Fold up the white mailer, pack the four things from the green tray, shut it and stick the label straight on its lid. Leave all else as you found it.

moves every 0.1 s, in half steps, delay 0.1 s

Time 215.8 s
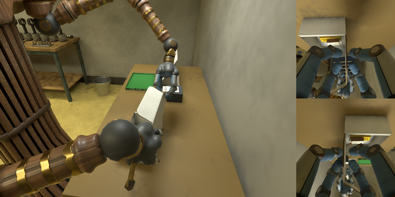C534 R498616347518577561443457570024t500479679i523500679m500522680r477500680e384577279 L519616432487577437583543536030t500525679i523500679m500476679r476500679e458494515

Rt500506499i494500499m500494499r506500499 Lt500496500i494500500m500505500r505500500
Rt500506500i495500500m500494500r506500500 Lt500496500i494500500m500505500r505500500
Rt500499500i496500500m500495500r505500500 Lt500496501i494500500m500506500r506500500
Ri496500500m500495500r505500500 Lt500496501i494500500m500506500r506500500
Ri495500500m500494500r506500500 Lt500495500i494500500m500506500r506500500
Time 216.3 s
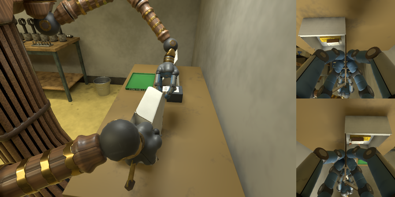C534 R498616347518577561443457570010t500484679i516500679m500514679r485499680e384577279 L519616432487577437583543536017t500519679i515500680m500483679r484500679e458494515

Rt500499500i495500500m500499499r501501499 Lt500494499i496500499m500506499r506500499
Ri497500500 Lt500494500i499500499m500506500r501500499
Rt500504498i495500496m500492495r508501495 Lt500498499i494500497m500504498r505500497
Rt500508496i490500493m500486493r515501493 Lt500495496i488500493m499510494r511499494
Rt500510495i486500491m500483491r519501490 Lt500492494i482500490m499515490r516499491
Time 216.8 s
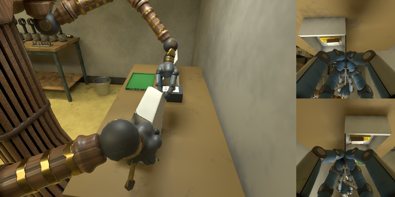C534 R498616347518577561443457570008t500484678i513500679m500512679r486499679e384577280 L519616432487577437583543536007t500514680i513500680m501487680r487501679e458494515

Lt500490494i481500490m499516490r517499491
Rt500507496m499485491 Lt500491495i482500490r516499491
L499496504i483500490
hold
Lr515498491
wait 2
R493498502500508500500 L492498504500492500500e500506513
R485498505500524500500 L483498505498476499500e490500539
R477498511500534500500 L476498506498466499500e482498555
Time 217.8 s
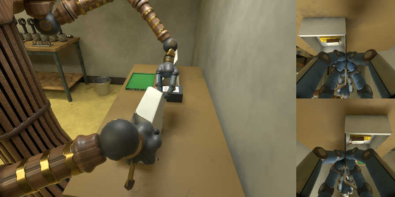C534 R498616347520577561445457572004t500486677i512499678m501510678r488498679e383578279 L519617432488577437582543537006t500513678i511500679m500488679r488501679e457494517

R476498512501536498500t500506497i486502492r516503491 L473498503498464499500e481498553
R478498513503536499500 L476498502497462501500e482490536
R481498512502538501500i487501492 L477498500497462501500e485486522
R480500514502536501500 L475498497498464499500
R480500518503536499500 L474498495498464499500r514497492
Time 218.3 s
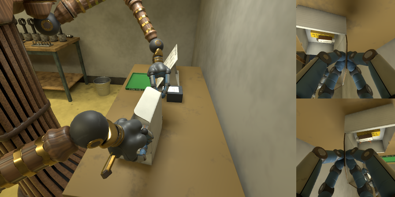C534 R493616349539576551472456586005t500485678i512499678m502510678r489498679e370583276 L514617433510576436565544562006t500514678i511500679m502488679r489501679e451489529

R482500521501536498500 L475498493498462499500
R483500522501536498500t501507496m496485491 L476498491498464499500
R483502522501536498500 L476500489496464499500
R483502523501536498500 L474500488496464499500
R485502524501536498500 L475500487496464499500
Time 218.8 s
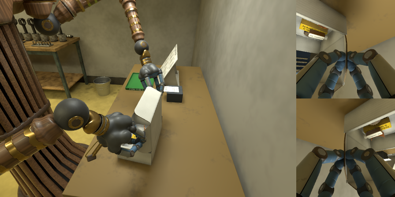C534 R489617353556575536502456590005t500485678i512499678m502510678r489498679e362591277 L509617432533575442540544580006t500514678i511500679m501489679r489501679e448488534

R489502524501536496500 L478500485496464499500e512546519
R490502526501538496500 L478500483497464497500e516572527
R490502526501538496500 L479502482497464497500e520588527
R490502526501536496500 L479502482496464499500
R493504525501536498500t501507496r515505490 L480502480496464499500
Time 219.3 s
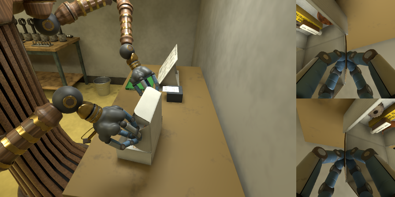C534 R486617358567572515532453583005t500485678i512499678m501510678r489498679e363602285 L504617429552573456511546588006t500513678i511500679m501489679r488501679e450501540

R490506526501536496500 L478504479496464494500
R490508526501536492500 L478508479493464491500
R488510526500534487500 L478508479492466488500e532580459
R488512527501534485500 L479510482492466488500e531578450
R488512527501534485500t501506496i487500492m496485491r516505491 L477512481492466488500e530578441
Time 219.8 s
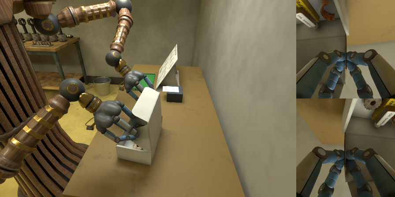C534 R484618363573568493554449567004t500486677i512499678m501510678r488498679e368614298 L500618425568568472484551585005t500513678i511500679m501489679r488501679e458519535

R490514526501534485500 L478512479490466486500e529578432
R485520522499528480500e511520534 L476518485490474481500e524578436
R479528516493516474500e461526518 L472528494491486473500i484501491m499516490r514496492e514578450
R475534510490504469500e431524502 L472534500491494467500e509576459
R474538507489498466500t501506497i487499492 L473538503492500463500
